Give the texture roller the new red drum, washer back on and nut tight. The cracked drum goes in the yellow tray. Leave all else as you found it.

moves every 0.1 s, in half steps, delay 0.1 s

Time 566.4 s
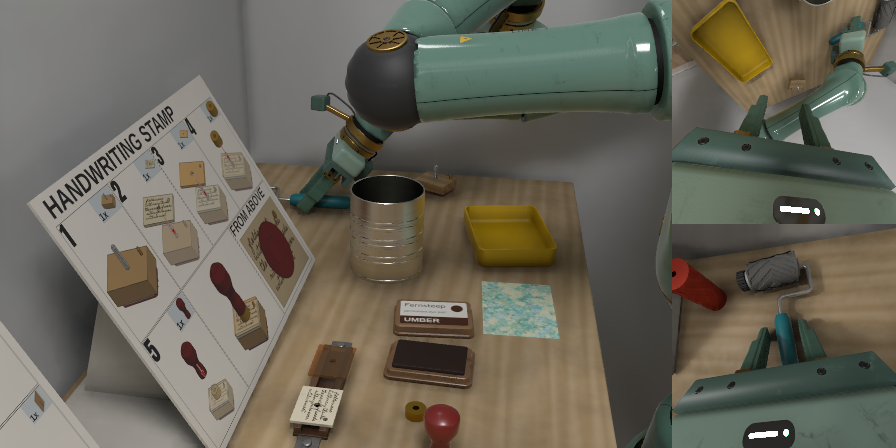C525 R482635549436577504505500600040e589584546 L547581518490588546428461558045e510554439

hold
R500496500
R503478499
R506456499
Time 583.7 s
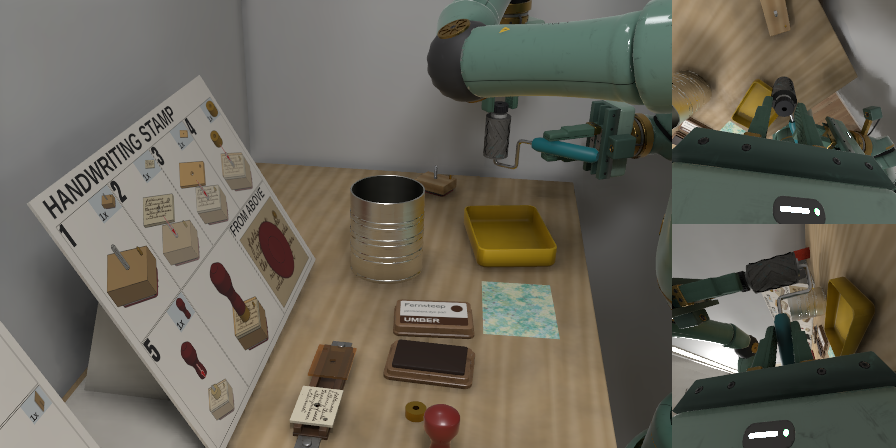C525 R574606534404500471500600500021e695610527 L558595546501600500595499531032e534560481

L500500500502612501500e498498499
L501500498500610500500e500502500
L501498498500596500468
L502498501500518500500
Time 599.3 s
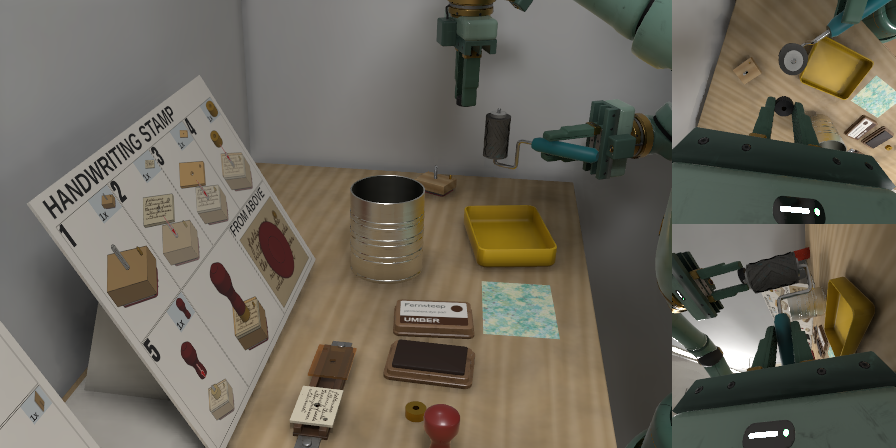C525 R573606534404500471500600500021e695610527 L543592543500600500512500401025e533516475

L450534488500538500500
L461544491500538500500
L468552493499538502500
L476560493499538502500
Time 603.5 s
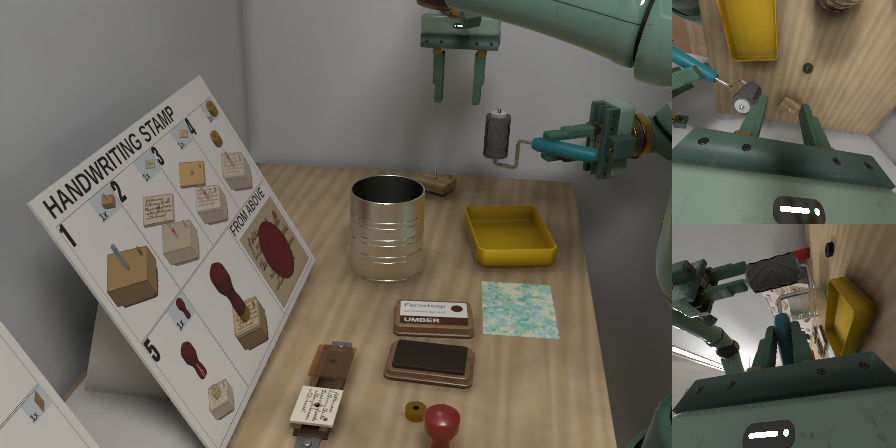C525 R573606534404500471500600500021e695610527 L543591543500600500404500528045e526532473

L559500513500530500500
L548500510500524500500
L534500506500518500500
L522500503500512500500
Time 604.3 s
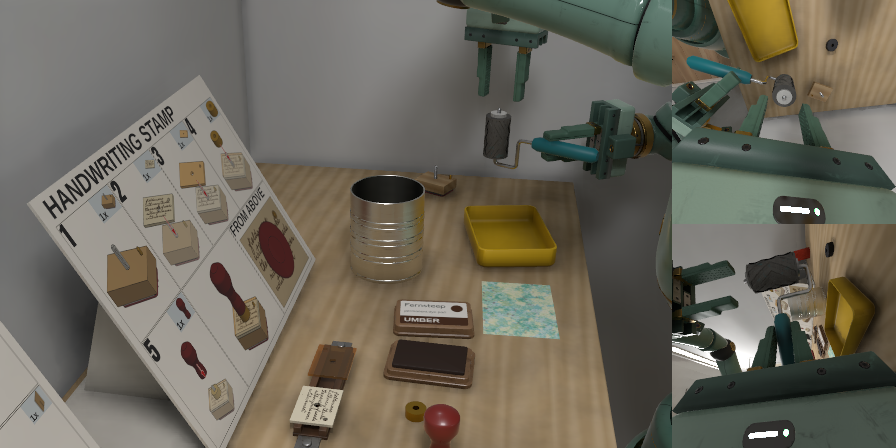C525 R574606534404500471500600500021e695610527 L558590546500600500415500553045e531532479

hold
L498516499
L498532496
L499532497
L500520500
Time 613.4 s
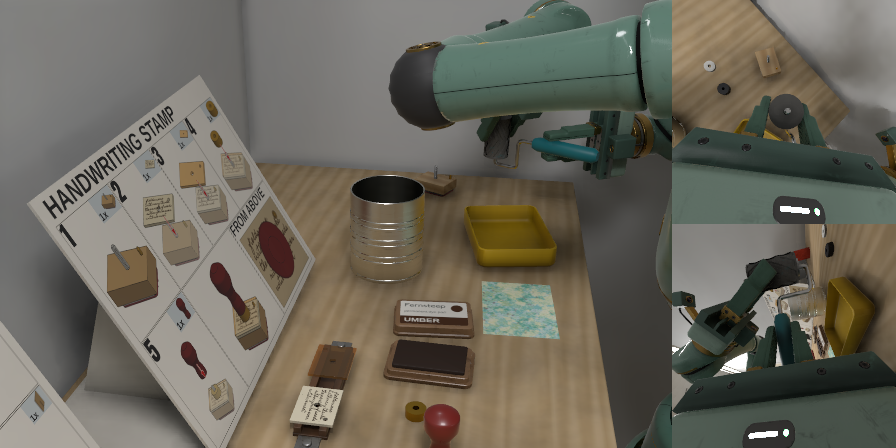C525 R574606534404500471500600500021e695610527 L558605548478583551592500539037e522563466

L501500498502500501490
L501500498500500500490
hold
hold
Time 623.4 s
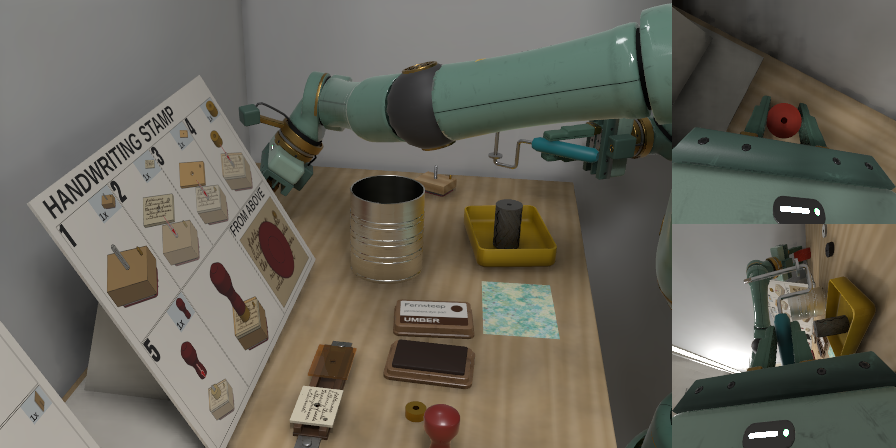C525 R574606534404500471500600500021e695610527 L460629525439579497495500600037e522567462

L518416505
L532406509e481456485
L546406511498506499500e481454482
L562414512498514499500e482462476
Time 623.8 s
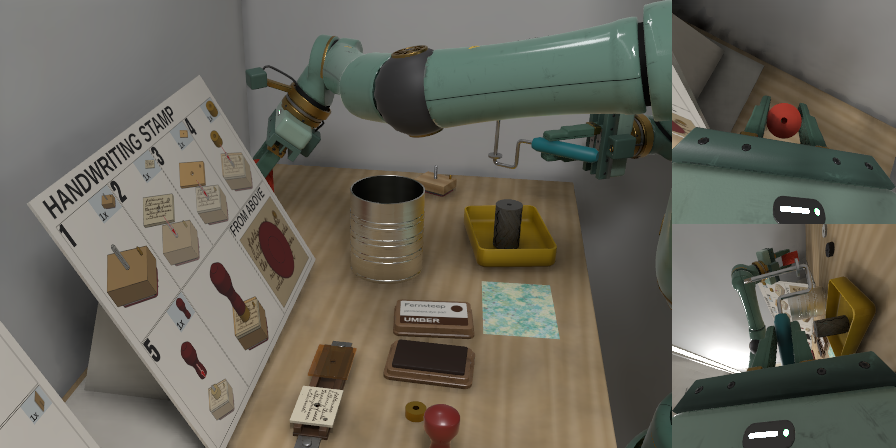C525 R573606534404500471500600500021e695610527 L464613526439579498496499600037e517561458

L576432512500524500500e484472470
L585448513500530500500
L589462514498534499500
L591470515498536499500
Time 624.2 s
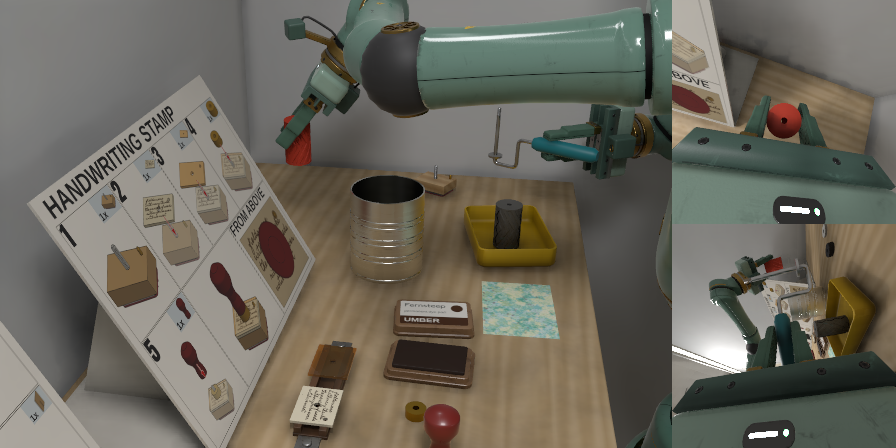C525 R573606534404500471500600500021e695610527 L477599528439579506509499600037e514554452

L594472514498538499500
L593472511500536500500
L593472511500536500500
L594472514499538497500
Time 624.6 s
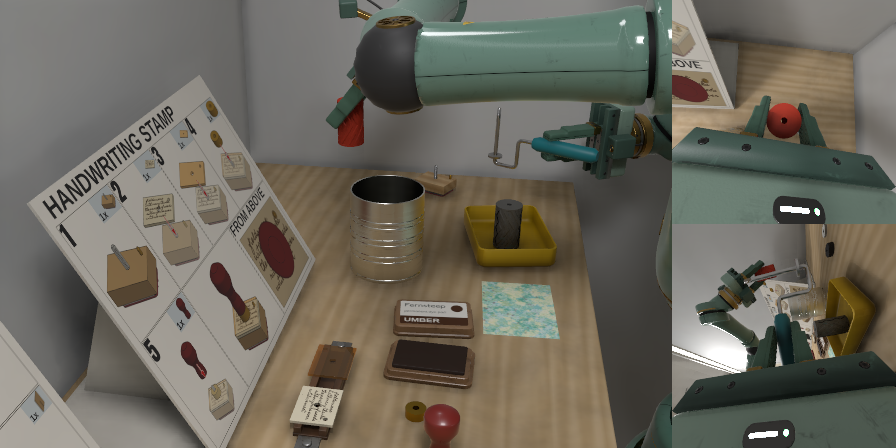C525 R573606534404500471500600500021e695610527 L499592531443579523538500592037e512552448

L594472514499538497500
L595472513500538500500
L596474511500538500500
L598478512500536500500
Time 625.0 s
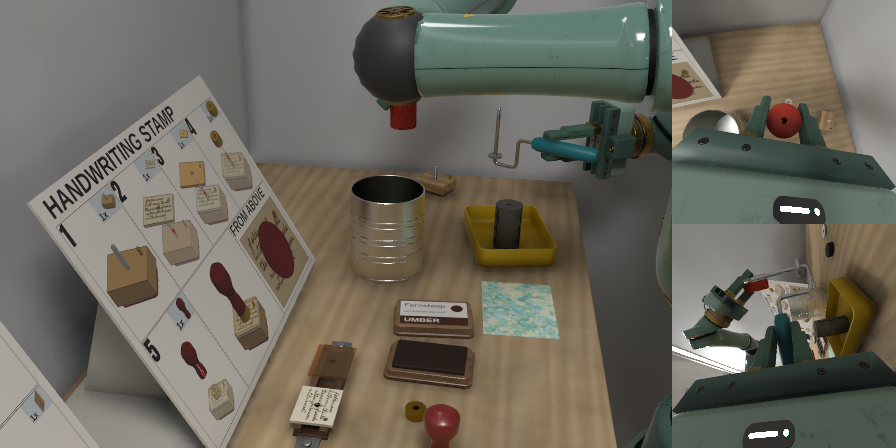C525 R573606534404500471500600500021e695610527 L519586533452579538562500579037e512550449

L598482512499536497500
L598488512499538497500
L596494511500538500500
L594498510500536500500
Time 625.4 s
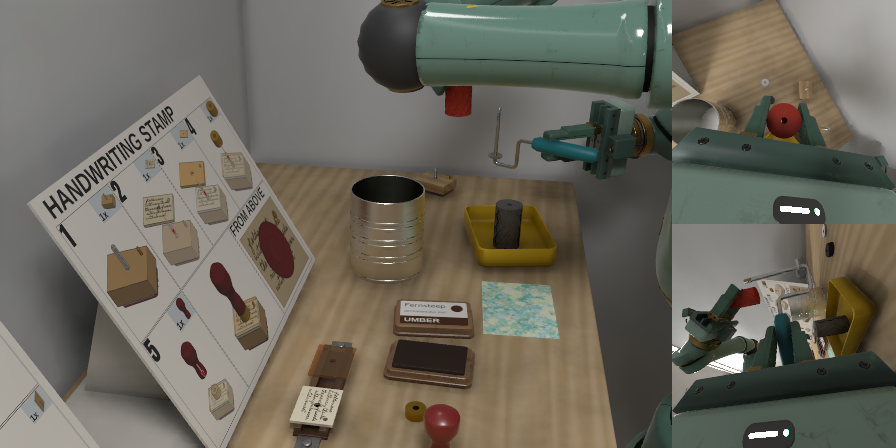C525 R574606534404500471500600500021e695610527 L539583535464579549581500559037e514548453

L584502508500530500500
L568502506500526500500
L550502504501518498500
L532500502501512498500
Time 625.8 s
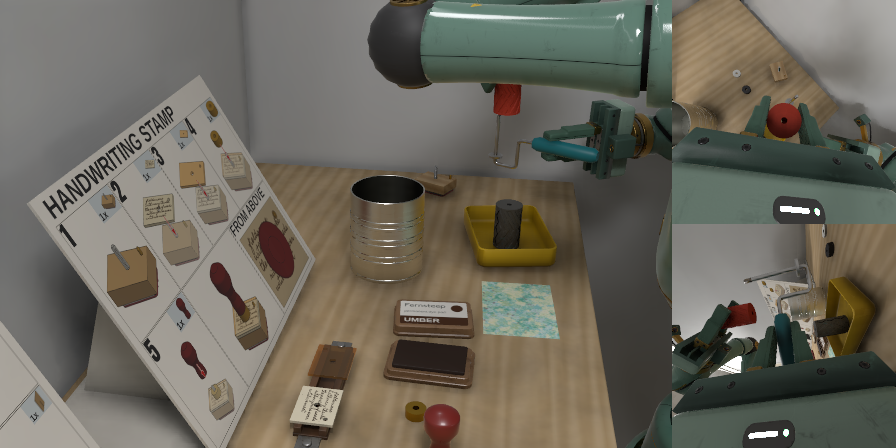C525 R574606534404500471500600500021e695610527 L557583537476579556592501539037e516549459

L516500501
hold
hold
hold
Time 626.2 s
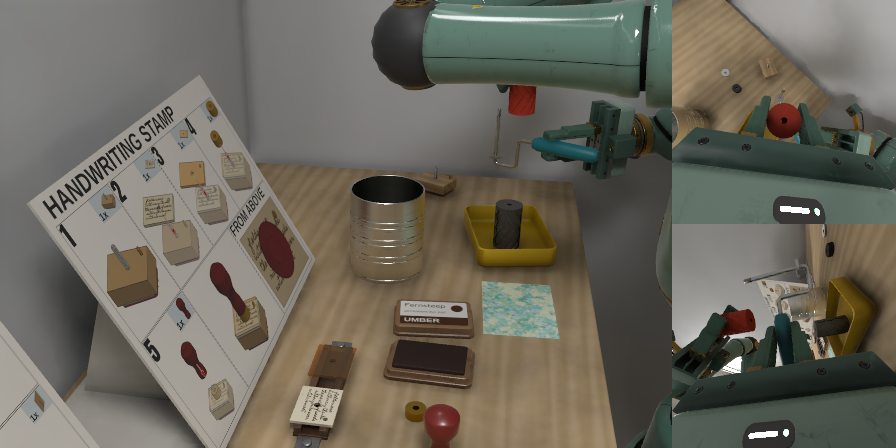C525 R573606534404500471500600500021e695610527 L561583538480579558594500534037e517550461

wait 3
L491500525499500502500e507512512
L482502548498500503500
L480504556
L482504548501500503500
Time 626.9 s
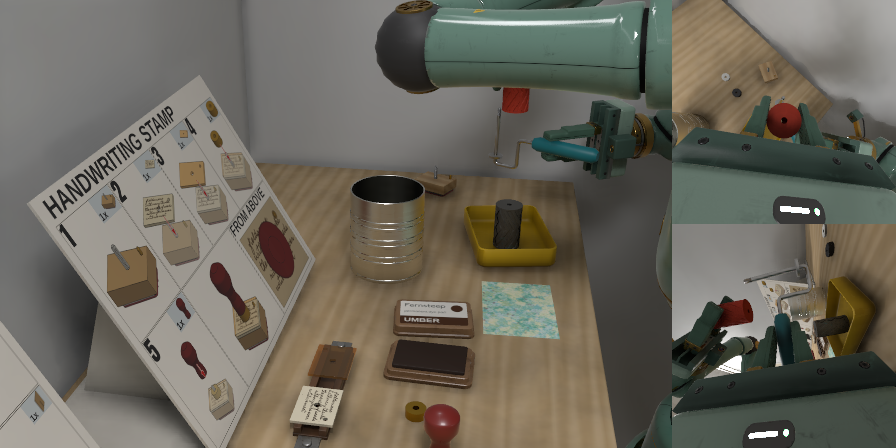C525 R573606534404500471500600500021e695610527 L559584543479580557594501534037e519551463

L488504533
L495504518501500503500
L499504509
L501506503
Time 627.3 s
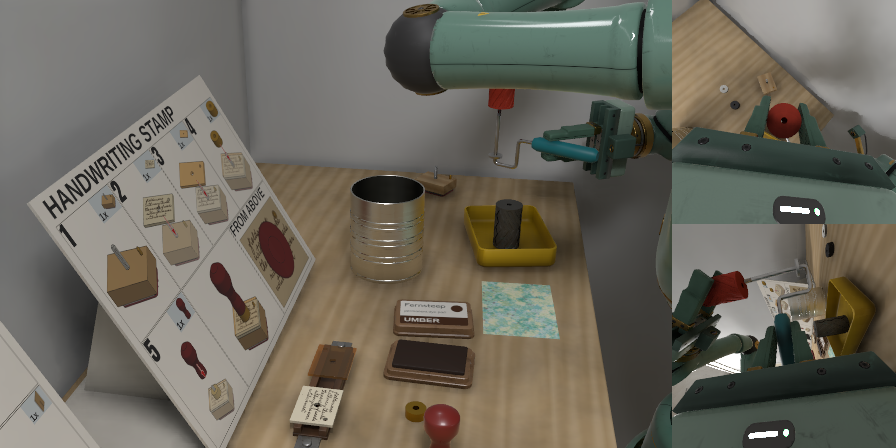C525 R573606534404500471500600500021e695610527 L557585550477579557594503534037e521553467

L501508498
L499508497
hold
hold
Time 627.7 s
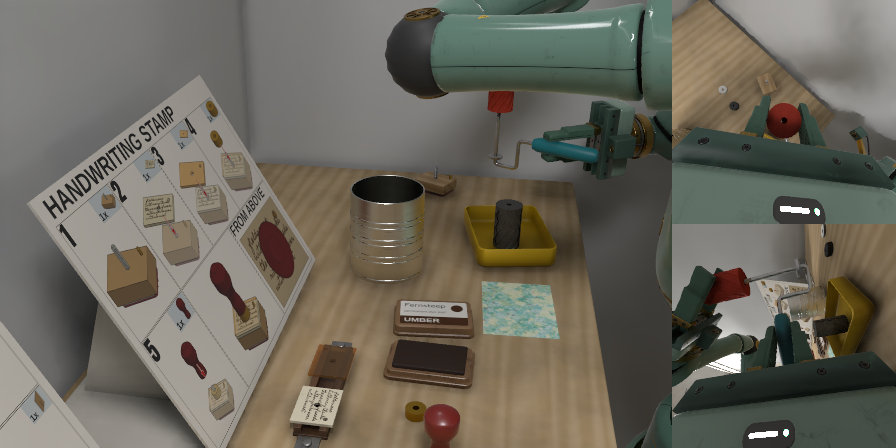C525 R574607534404501471501600500021e695610527 L557586551477579557594503534037e521554467

hold
hold
L501520498
L501538498
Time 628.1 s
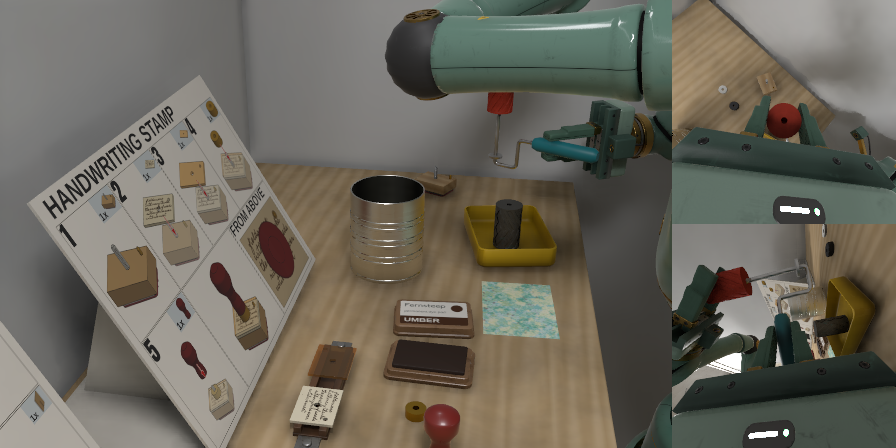C525 R574606534404500471500600500021e695610527 L556587551477579557594503534037e521554467

L500548500
L501554498
L501556498
L501544498
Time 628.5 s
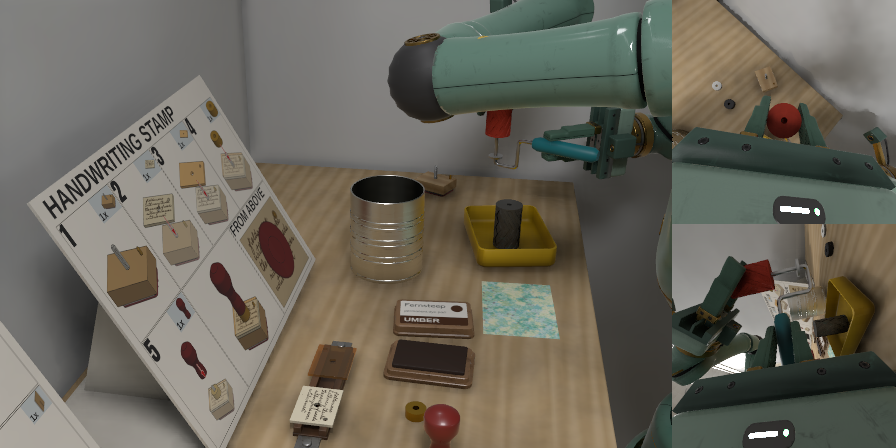C525 R574606534404500471500600500021e695610528 L556596551477579557594503534037e522561466

L501534498
L503524499e503524495
L501512498
L501504498
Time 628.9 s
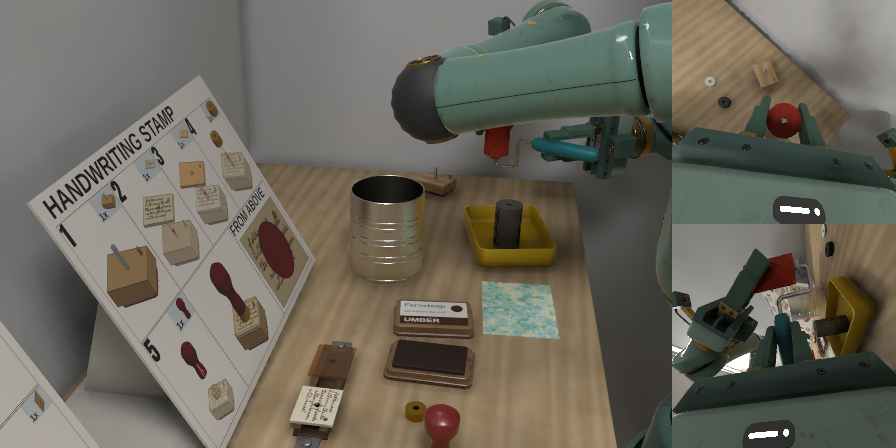C525 R574606534404500471500600500021e695610527 L556604551477579557594503534037e523566465

hold
hold
L501500498500500500521
hold
hold
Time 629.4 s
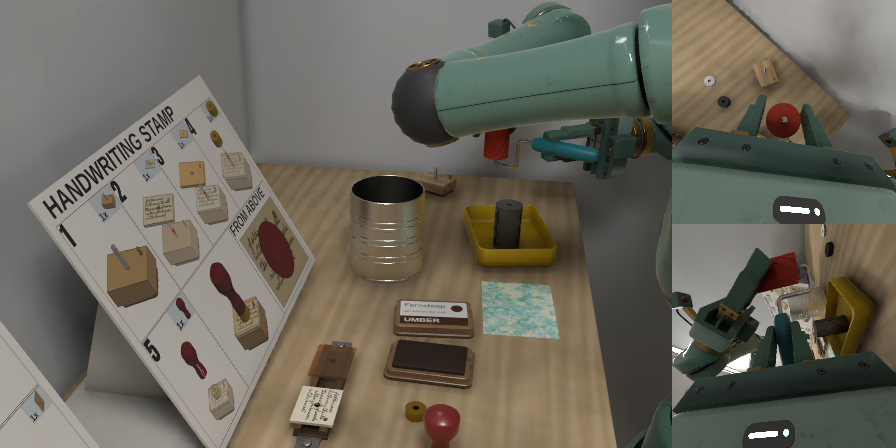C525 R574606534404500471500600500021e695610527 L556605551477579557594503534058e523567464

hold
L501482498
L502454497
L496430495498498499500
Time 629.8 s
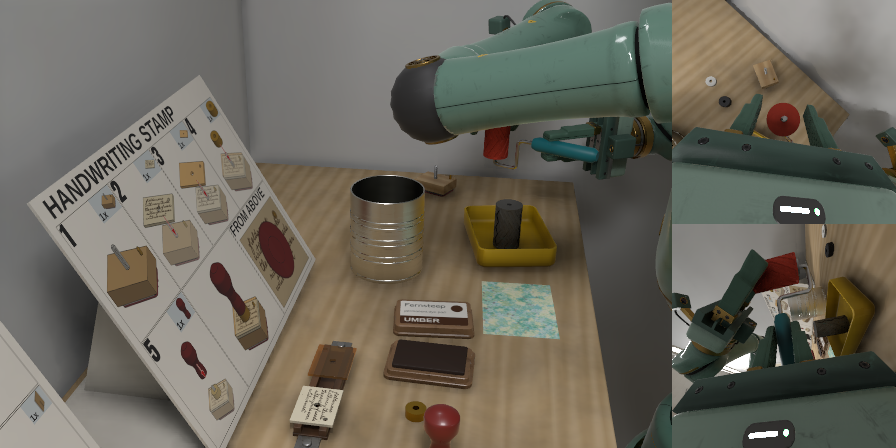C525 R573606534404500471500600500021e695610527 L557602550477579557594503534058e523566465

L486422493496494495500
L464438493494486491500
L438474495489478488500
L421500496487472484481
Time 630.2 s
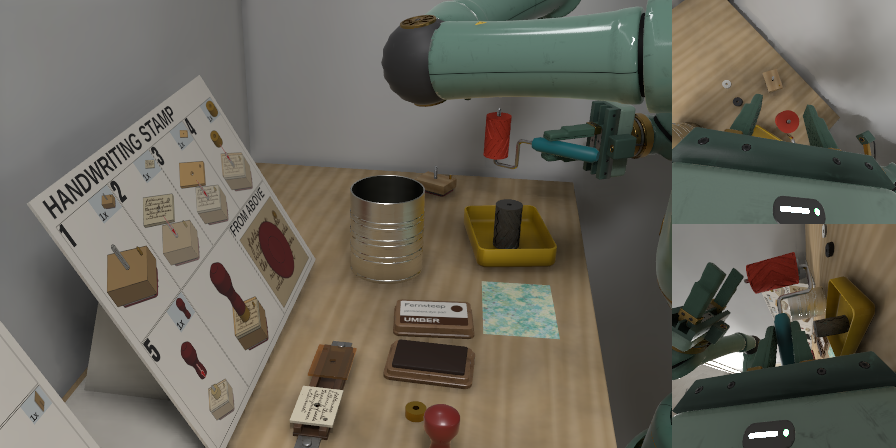C525 R574606534404500471500600500021e695610527 L551588549477582552591500541058e520556465

L418508496485470483500
L421512496487470484500
L428518496487470484500
L434528495487470484500
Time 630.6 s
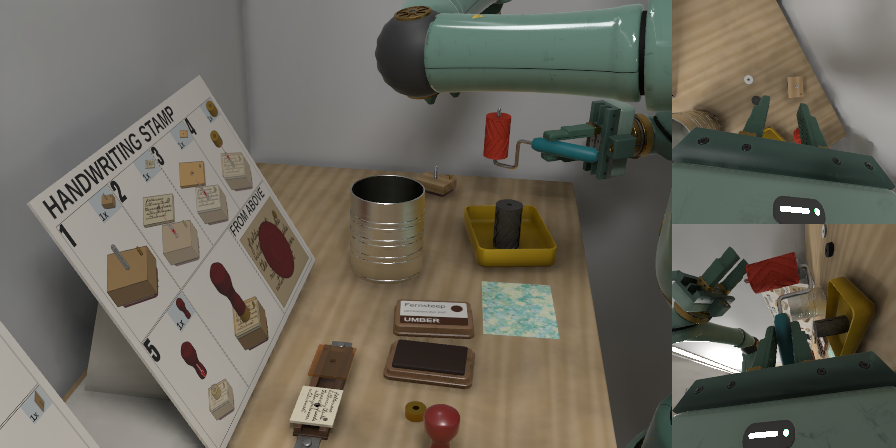C525 R574606534404500471500600500021e695610527 L534591549478590538580495560039e518553462

L443536496487470484500
L450546496487470484500
L457554496487470484500
L464562496487470484500
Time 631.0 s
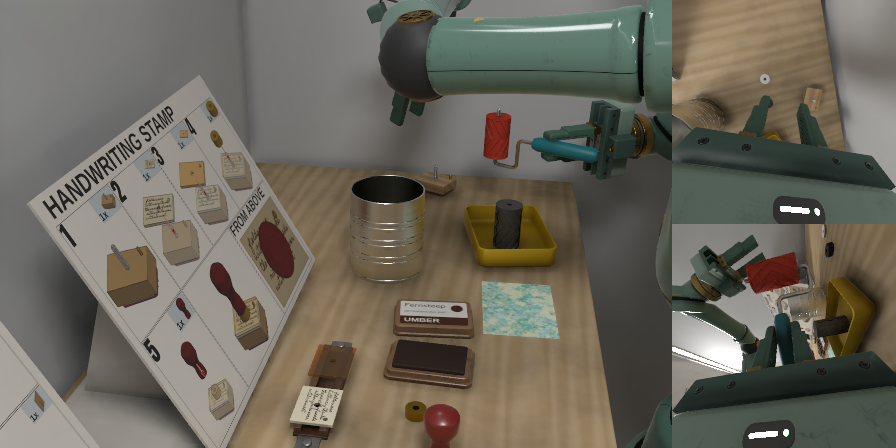C525 R574606534404500471500600500021e695610527 L522600548483596523564493577039e519554464

L470568495486470486500
L476574493486470486500
L479576496487470484500
L481570497488472485500
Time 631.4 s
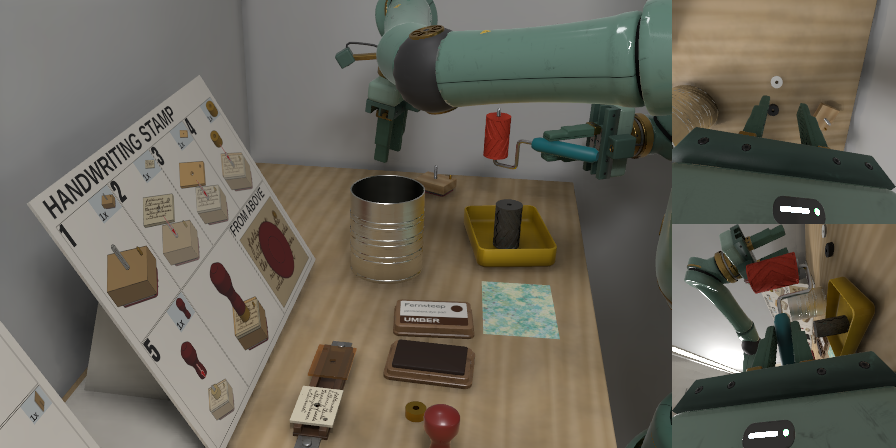C525 R574606534404500471500600500021e695610527 L515615547491599509544496590039e524559469

L483560496489476488500
L488546497493482493500
L493532500496488495500
L496516499497494498500
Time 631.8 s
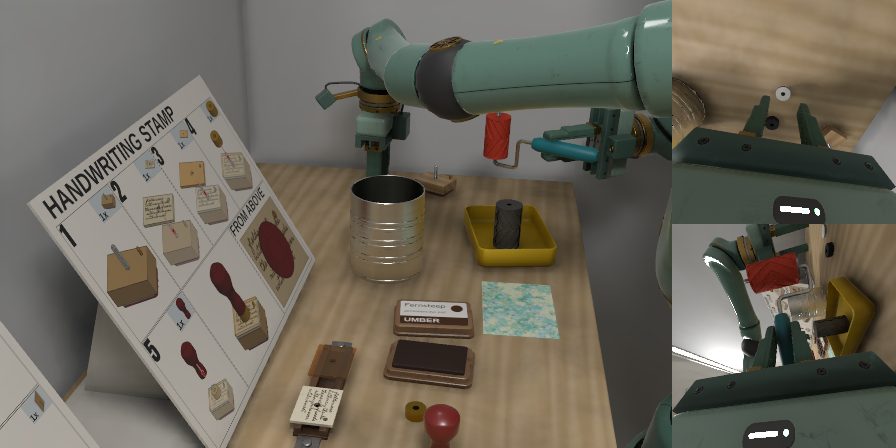C525 R573606534404500471500600500021e695610527 L512627547499600501528499596039e531564476

hold
L500500500
hold
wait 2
L501518498
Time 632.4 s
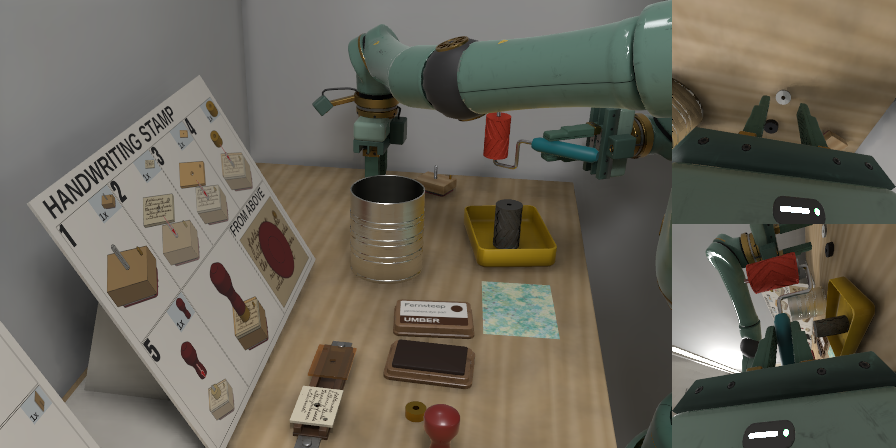C525 R573606534404500471500600500021e695610527 L511629547500600500527500596039e533564478

L499534497
L499536497
L501526498
hold
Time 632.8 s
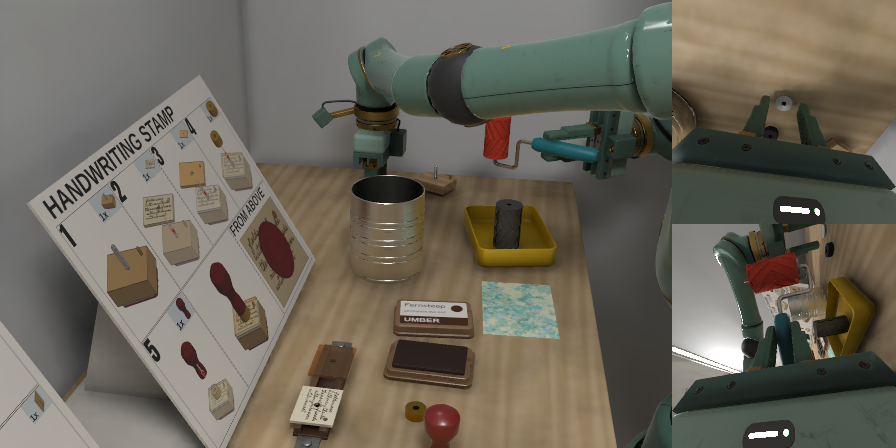C525 R573606534404500471500600500021e695610527 L511634547500600500527500596039e535567479

L500502500
hold
L500500500500500500461
hold
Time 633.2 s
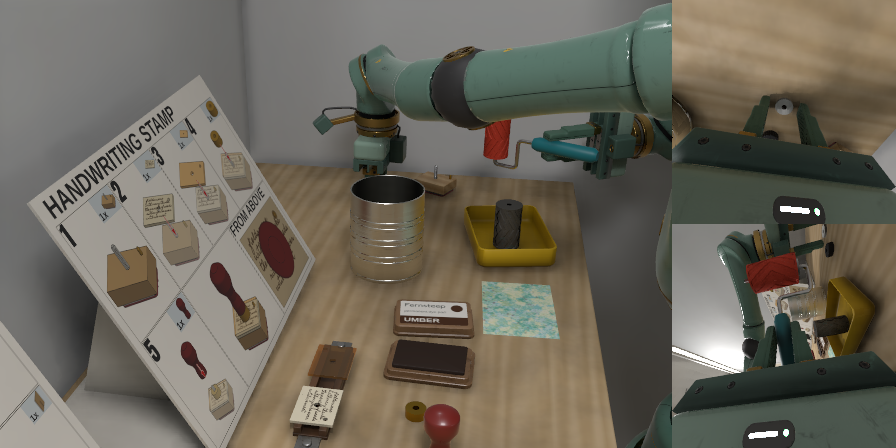C525 R573606534404500471500600500021e695610527 L511636547500600500527500596039e536567480

hold
hold
hold
hold
L503468499500496500500
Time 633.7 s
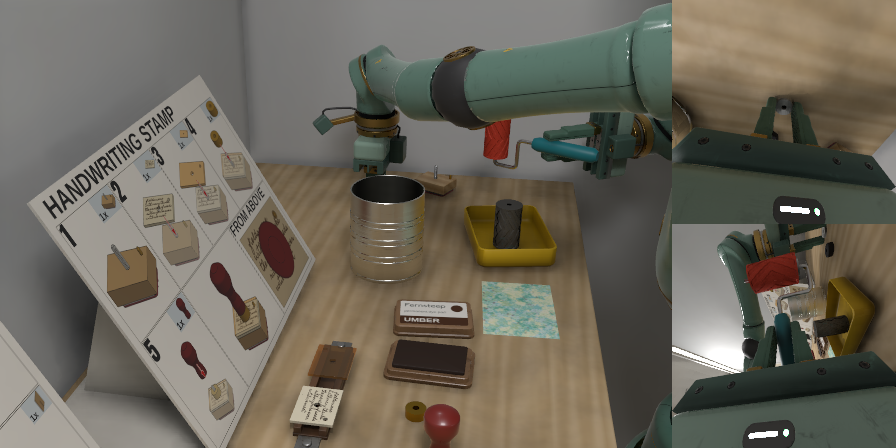C525 R573606534404500471500600500021e695610527 L511636547500600500527500596023e536567480

L507438500500492500500
L514424500500480500500
L523422501501468498500
L528422502501464498500
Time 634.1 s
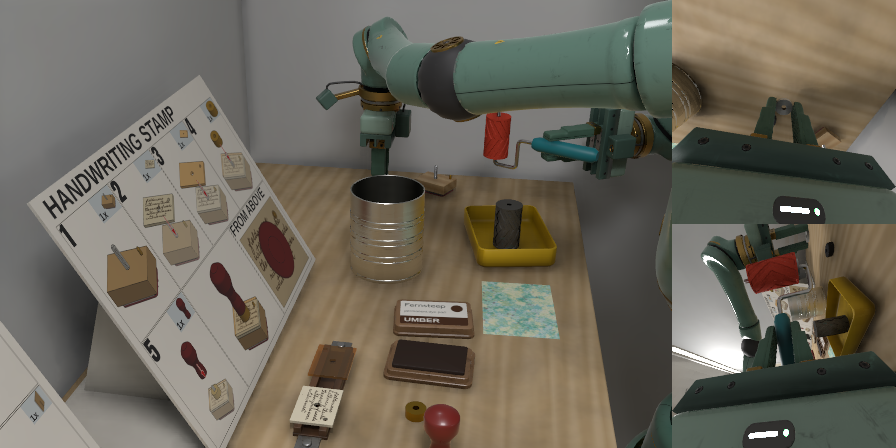C525 R573606534404500471500600500021e695610527 L514624547499600500516500599023e531564477

L529424503498462499500e486454496
L528424502498462499500
L529424503498462499500
L532428502500462500500
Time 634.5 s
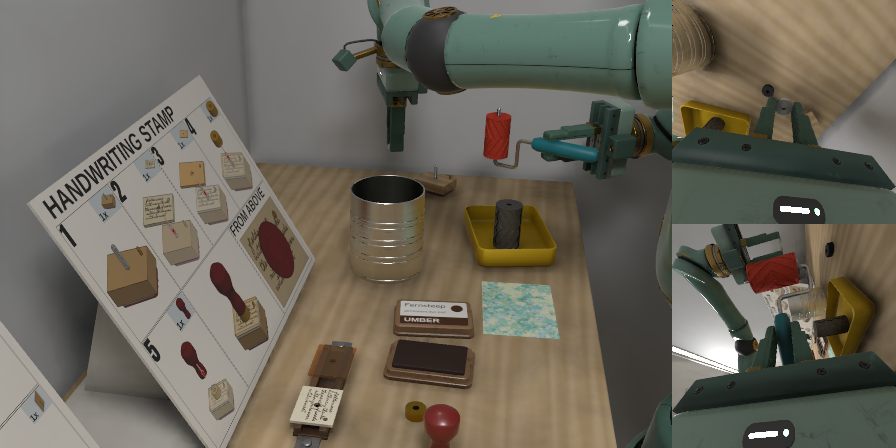C525 R574606534404500471500600500021e695610527 L519608547500600501489499599023e527555475

L537434503500462500500
L542444502498462499500
L548452503499462497500
L554462505501464498500
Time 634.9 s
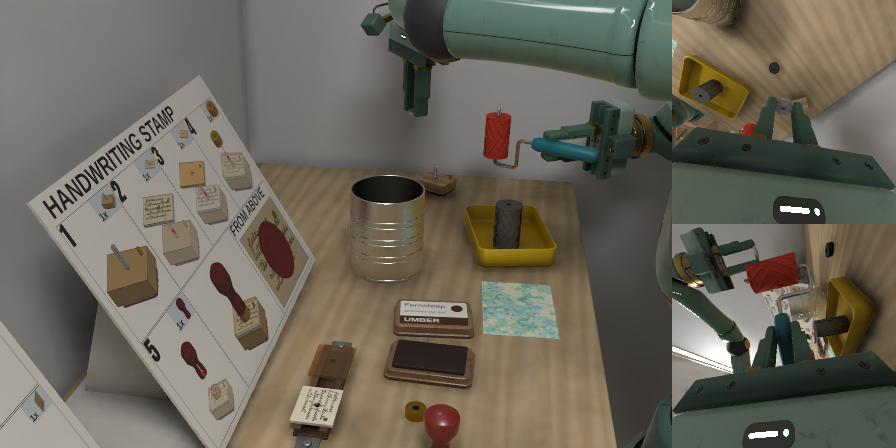C525 R573606534404500471500600500021e695610527 L528595548500600500461500592023e527546475

L560472506500464500500
L568484506500462500500
L573490505500462500500
L576496505500464500500
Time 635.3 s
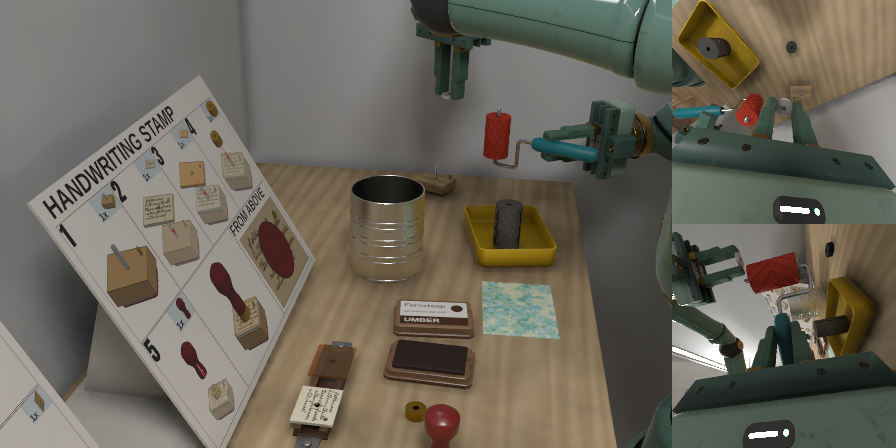C525 R574606534404500471500600500021e695610527 L541590549499600501437499578023e528540477

L575500506499464497500
L568500506499468497500
L557502504500474500500
L541500503500482500500
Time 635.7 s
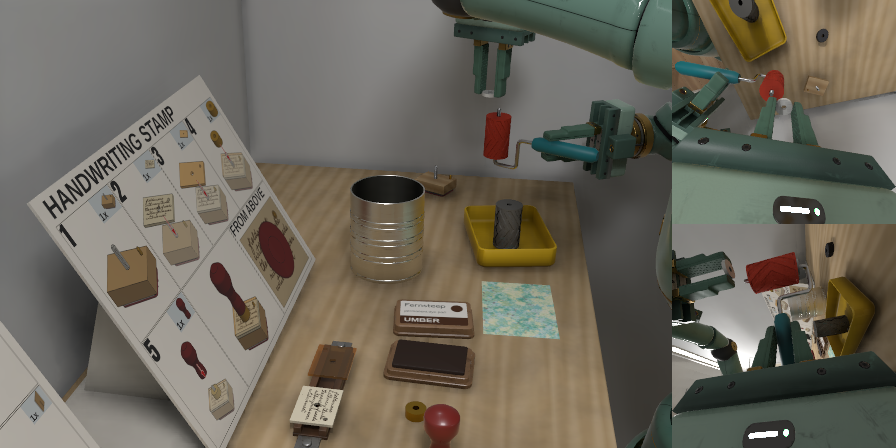C525 R574606534404500471500600500021e695610527 L555590550500600500421500561023e532535481

L526500500500488500500
L513500502
hold
L500498500501500498500
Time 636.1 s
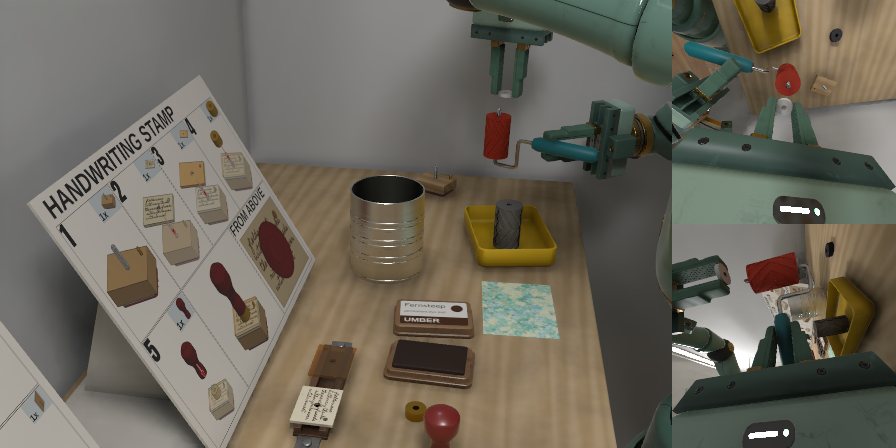C525 R573606534404500471500600500021e695610527 L561590551500600500415500553023e535534483

hold
hold
hold
hold
L495502489
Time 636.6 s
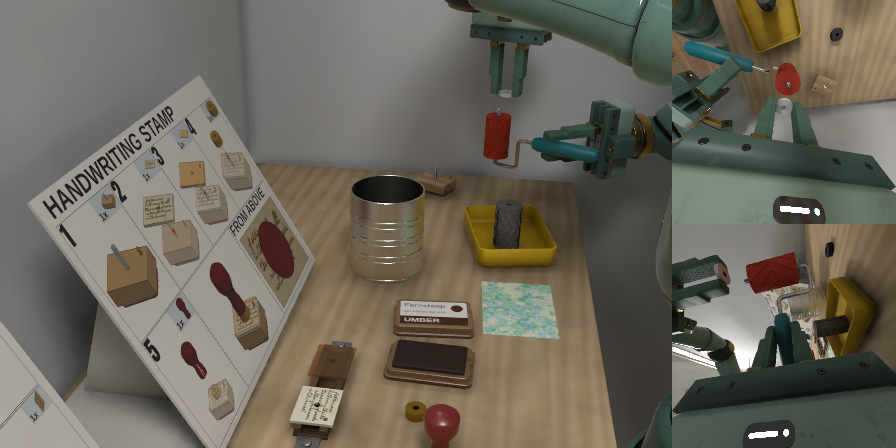C525 R574606534404500471500600500021e695610527 L561590551500600500415500553023e535534483

L489504481
L487506480
L488508482
L493510488
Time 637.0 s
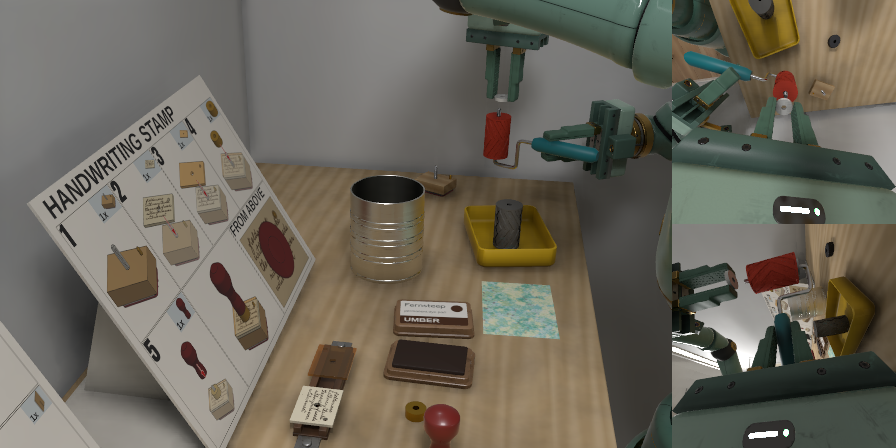C525 R573606534404500471500600500021e695610527 L559591547500600501415500553023e532534481

L496510492
L498508496
L501508498
L501508498
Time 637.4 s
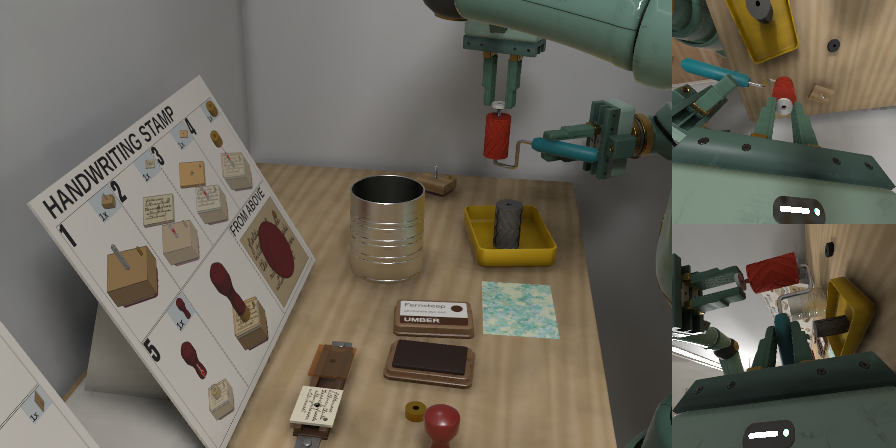C525 R574606534404500471500600500021e695610527 L558594546500600500415500553023e530536479

L500510500
L500512500
L500512500
hold
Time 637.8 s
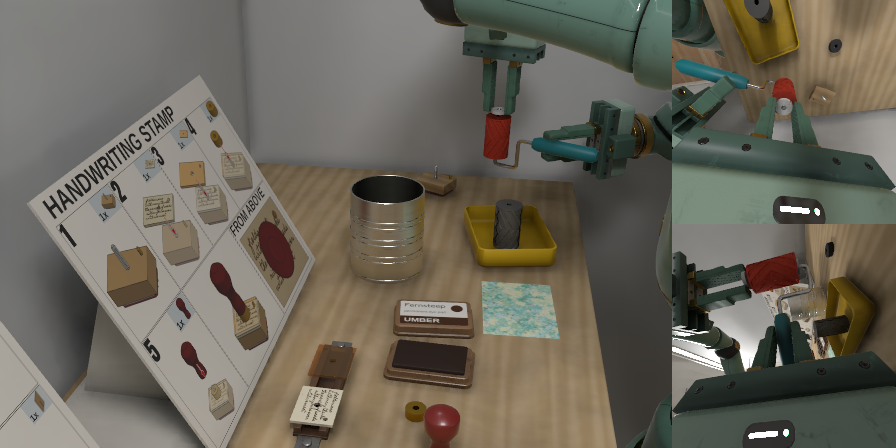C525 R573606534404500471500600500021e695610527 L558596546500600500415500553023e530537479

L501502498
hold
hold
L500498500500500500522
hold
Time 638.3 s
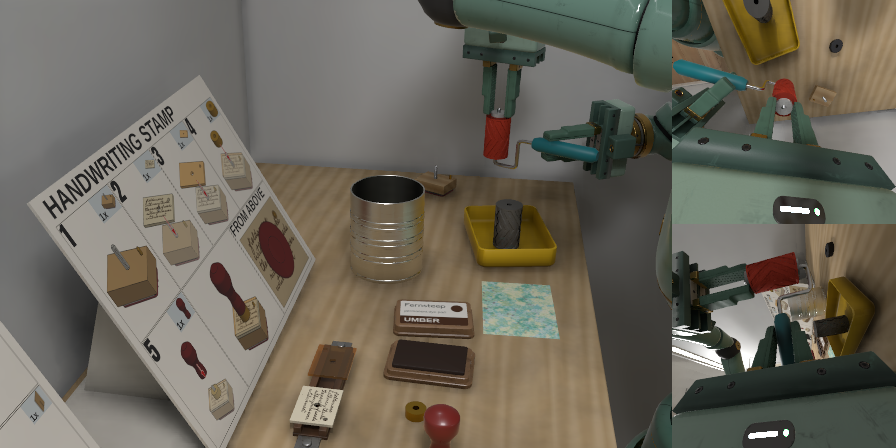C525 R574606534404500471500600500021e695610527 L558597546500600500415500553023e530538479

hold
hold
L501494498
L498470499500498500500
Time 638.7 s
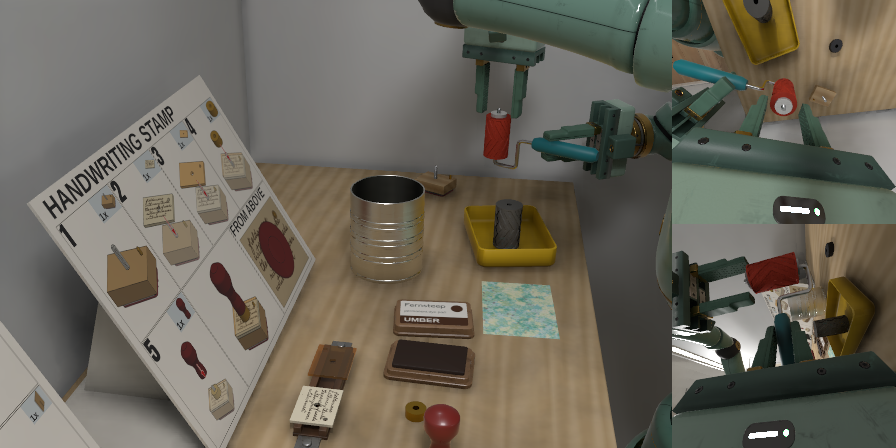C525 R574606534404500471500600500021e695610527 L558597546500600500415500553045e530538479

L489450498500494500500
L467462492500480500500
L447488489500468500500
L437502487500464500500
